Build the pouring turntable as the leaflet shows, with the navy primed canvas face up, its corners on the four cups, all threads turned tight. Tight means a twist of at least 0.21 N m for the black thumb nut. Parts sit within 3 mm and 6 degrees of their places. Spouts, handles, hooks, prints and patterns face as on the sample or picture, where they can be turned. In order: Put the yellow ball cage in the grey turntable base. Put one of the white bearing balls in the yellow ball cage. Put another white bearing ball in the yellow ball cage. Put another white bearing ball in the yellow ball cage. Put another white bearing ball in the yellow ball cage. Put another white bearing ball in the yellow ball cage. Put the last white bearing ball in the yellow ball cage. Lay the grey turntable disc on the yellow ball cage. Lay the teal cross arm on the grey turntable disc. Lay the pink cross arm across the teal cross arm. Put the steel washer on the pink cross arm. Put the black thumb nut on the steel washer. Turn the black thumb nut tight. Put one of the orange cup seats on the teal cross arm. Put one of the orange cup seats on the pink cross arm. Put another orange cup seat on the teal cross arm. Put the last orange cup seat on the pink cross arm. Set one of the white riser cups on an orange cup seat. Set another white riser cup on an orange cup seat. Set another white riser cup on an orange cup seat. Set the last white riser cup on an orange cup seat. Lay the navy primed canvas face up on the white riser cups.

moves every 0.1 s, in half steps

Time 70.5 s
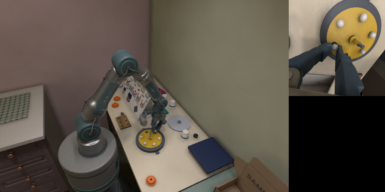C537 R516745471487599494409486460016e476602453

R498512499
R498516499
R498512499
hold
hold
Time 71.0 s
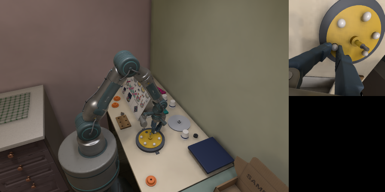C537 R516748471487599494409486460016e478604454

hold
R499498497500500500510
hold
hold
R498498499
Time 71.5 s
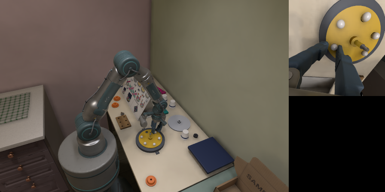C537 R516748471487599494409486460026e478604454

hold
hold
R496490498500500500503
R494480498
R494466498
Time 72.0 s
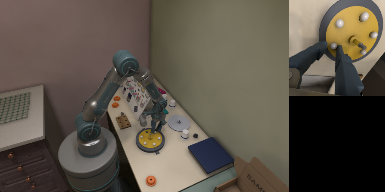C537 R516746471487599494409486460029e477603453

R496456498500502500500
R495444507500510500500
R490436518500522500500
R483432536500530500500
R476432551499534502500
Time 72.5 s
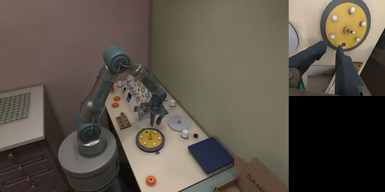C537 R514731476487599496404486476029e467596450

R472436563501536502500
R468440569502536502500
R469444570502536502500
R470444572500534502500
R468446571502536502500
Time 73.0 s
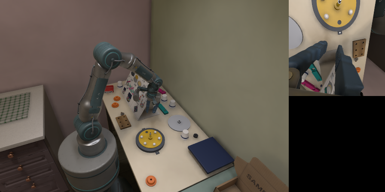C537 R506717494485599500401485507029e457592452

R469450571502534502500
R473470567502532504500
R478492560502528502500
R486514540502522502500
R495520518502514501500
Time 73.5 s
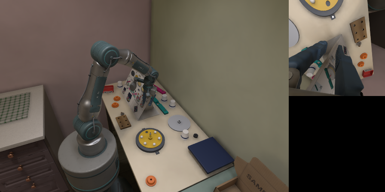C537 R501714509485599505406484531029e454592455

R499516503501508502500
R499506498
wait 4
R499498496
hold
hold
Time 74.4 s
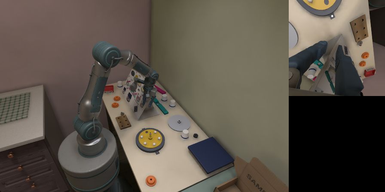C537 R501715509484599505407483533029e455593456

hold
R497494497
R497486497e500490500
R497474499e500478500
R499462498e503466501
R499454498e502458499
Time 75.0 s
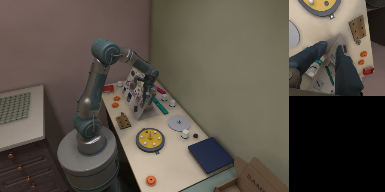C537 R501710509484599505407483533029e455589456

R499444498e499454498
R499444498e497454499
R497450497e500456500
R497454497e503456501
R499454498e503456501
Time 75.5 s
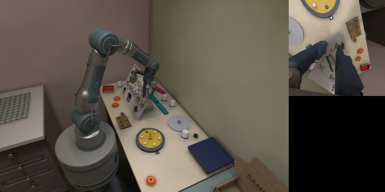C537 R501698509484599505407483533029e454577456

R499452498e503456501
R499454496e503456501
R497452497e502456499
R497456499e503458501
R497456499e503458501
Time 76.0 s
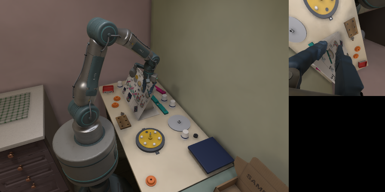C537 R501686509484599505407483533029e454566455

R499456498e503458501
R499456496e503458501
R499456496e503458501
R497454497e503458501
R497454499e503458501
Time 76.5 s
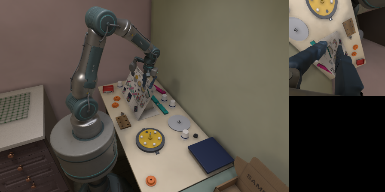C537 R501676509484599505407483533029e454555456

R497456499e503458501
R499464498e506460504
R499474496e508466506
R499486496
hold
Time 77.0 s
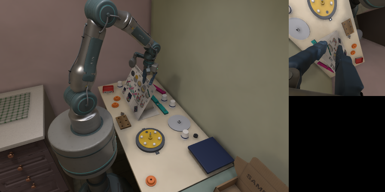C537 R501669509484599505407483533029e455546456

hold
hold
hold
hold
B505504500
B515513500
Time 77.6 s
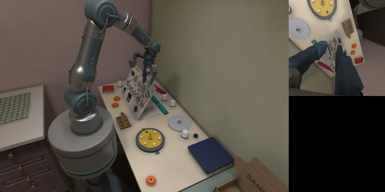C537 R501668509484599505407483533029e455546457

B527524500
R504500505500500500500 B537532500
B543537500
B545538500
B542536500
